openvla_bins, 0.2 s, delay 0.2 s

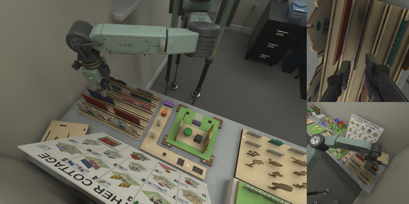R -207 -51 642, 0 56 83, 20 -81 55, 24. Base. Camera 621, -1 -55 -83

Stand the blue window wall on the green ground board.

120 129 136 128 135 141 51 128 128 128
